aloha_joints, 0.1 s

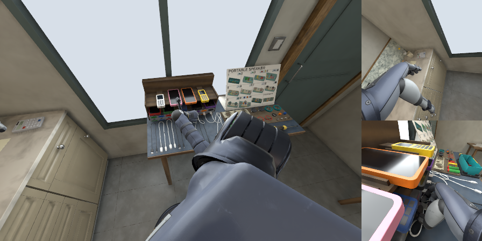R joints 4 14 21 85 -37 -82 124, 413 -591 20, 39 -40 -83, -68 -74 4, 4, tips 20 34 106, 18 60 109, 6 45 63, -10 43 56, -22 42 50. L joints 84 15 -50 88 45 -108 51, 608 60 454, 0 0 -100, -100 0 0, 96, tips 15 12 123, 21 -106 124, 4 -106 125, -13 -107 122, -28 -104 102. Torso joints 843. Base. Head -53 50. Camera 97 -61 691, 39 -51 -76, -79 -61 0
[1.467, 0.267, -0.880, 1.540, 0.794, -1.884, 0.883, 1.00, 0.015, 0.012, 0.123, 0.021, -0.106, 0.124, 0.004, -0.106, 0.125, -0.013, -0.107, 0.122, -0.028, -0.104, 0.102, 0.072, 0.245, 0.362, 1.488, -0.647, -1.433, 2.163, 0.04, 0.020, 0.034, 0.106, 0.018, 0.060, 0.109, 0.006, 0.045, 0.063, -0.010, 0.043, 0.056, -0.022, 0.042, 0.050, 0.843, 0.000, 0.000, 0.000, -0.917, 0.868]

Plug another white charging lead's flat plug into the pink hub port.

[1.467, 0.266, -0.880, 1.538, 0.794, -1.883, 0.882, 1.00, 0.015, 0.012, 0.123, 0.021, -0.106, 0.124, 0.004, -0.106, 0.125, -0.013, -0.107, 0.122, -0.028, -0.104, 0.102, 0.065, 0.241, 0.362, 1.497, -0.649, -1.434, 2.163, 0.00, 0.021, 0.045, 0.100, 0.020, 0.049, 0.103, 0.006, 0.045, 0.062, -0.010, 0.043, 0.055, -0.022, 0.042, 0.050, 0.843, 0.000, 0.000, 0.000, -0.917, 0.868]
